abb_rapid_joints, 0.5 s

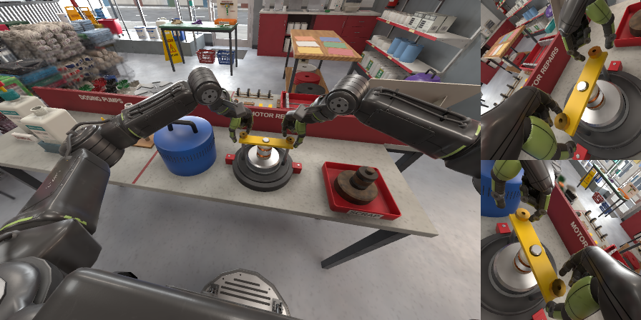R joints 93 36 -84 96 77 -63 27, 549 -73 165, 0 0 -100, 81 58 0, 29, tips 15 16 125, 15 77 125, 6 43 74, -10 41 66, -22 39 59. L joints 78 37 -64 100 68 -75 24, 537 96 165, 0 0 -100, -82 58 0, 30, tips 15 -16 124, 15 -79 125, 6 -44 74, -10 -40 66, -22 -39 60. Torso joints 354. Base. Camera 102 15 522, 66 13 -74, 19 -98 0
T_ROB_R: MoveAbsJ [92.6,35.9,-84.5,95.7,76.6,-63.2,27.5], vmax, fine, tool0;
T_ROB_R: g_MoveTo 28.7;
T_ROB_R: Set_thumb [14.9,16.5,124.5];
T_ROB_R: Set_index [14.9,77.2,125.0];
T_ROB_R: Set_middle [6.2,43.2,74.2];
T_ROB_R: Set_ring [-9.8,40.6,65.9];
T_ROB_R: Set_little [-21.6,39.2,59.5];
T_ROB_L: MoveAbsJ [77.8,37.3,-64.2,100.1,68.2,-75.3,23.6], vmax, fine, tool0;
T_ROB_L: g_MoveTo 30.1;
T_ROB_L: Set_thumb [15.4,-16.4,124.2];
T_ROB_L: Set_index [14.7,-79.4,125.3];
T_ROB_L: Set_middle [6.2,-43.6,74.0];
T_ROB_L: Set_ring [-10.1,-40.3,65.7];
T_ROB_L: Set_little [-21.6,-39.3,59.6];
Set_torso [354.3];
Set_base [0.0,0.0,0.0];

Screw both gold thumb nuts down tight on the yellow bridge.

T_ROB_R: MoveAbsJ [92.2,40.1,-83.8,99.1,77.2,-63.4,26.5], vmax, fine, tool0;
T_ROB_R: g_MoveTo 28.9;
T_ROB_R: Set_thumb [15.1,16.6,124.5];
T_ROB_R: Set_index [14.9,78.0,125.0];
T_ROB_R: Set_middle [6.2,43.2,74.4];
T_ROB_R: Set_ring [-9.9,40.6,66.1];
T_ROB_R: Set_little [-21.3,39.2,59.5];
T_ROB_L: MoveAbsJ [76.1,43.0,-62.6,108.4,69.3,-76.4,26.0], vmax, fine, tool0;
T_ROB_L: g_MoveTo 27.3;
T_ROB_L: Set_thumb [15.4,-16.5,124.2];
T_ROB_L: Set_index [15.4,-73.2,125.5];
T_ROB_L: Set_middle [6.2,-43.6,74.1];
T_ROB_L: Set_ring [-10.1,-40.3,65.8];
T_ROB_L: Set_little [-21.4,-39.3,59.6];
Set_base [0.0,-0.1,0.0];
